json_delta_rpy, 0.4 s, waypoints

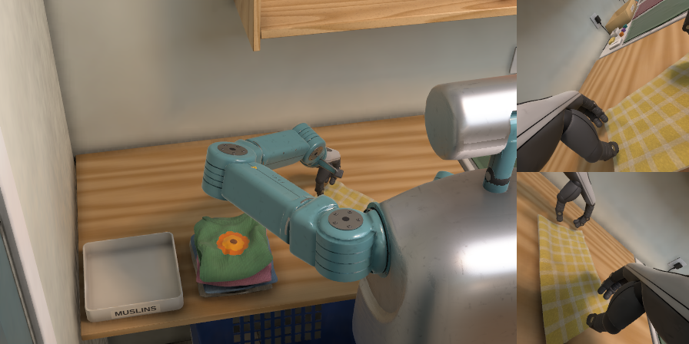R 393 -56 47, 0 0 -100, 98 -20 0, 40, tips 15 20 124, 21 74 125, 4 74 125. L 570 106 47, 0 0 -100, -77 64 0, 39, tips 15 -20 124, 21 -74 125, 4 -74 125. Base. Camera -742 553 1234, 75 -16 -64, -20 -98 1

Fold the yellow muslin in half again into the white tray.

{"right": {"position": {"x": 31.7, "y": -4.9, "z": 19.2}, "rotation": {"roll": 0.2, "pitch": -0.2, "yaw": 26.0}, "grip": 0.42, "thumb": {"thumb_x": 0.2, "thumb_y": -0.3, "thumb_z": 0.0}, "index": {"index_x": 0.0, "index_y": 0.1, "index_z": 0.0}, "middle": {"middle_x": 0.0, "middle_y": 0.1, "middle_z": 0.0}}, "left": {"position": {"x": -24.2, "y": -0.6, "z": 19.4}, "rotation": {"roll": -0.1, "pitch": -0.2, "yaw": 17.5}, "thumb": {"thumb_x": 0.1, "thumb_y": 0.3, "thumb_z": 0.0}, "index": {"index_x": 0.0, "index_y": -0.1, "index_z": 0.0}, "middle": {"middle_x": 0.0, "middle_y": -0.1, "middle_z": 0.0}}}
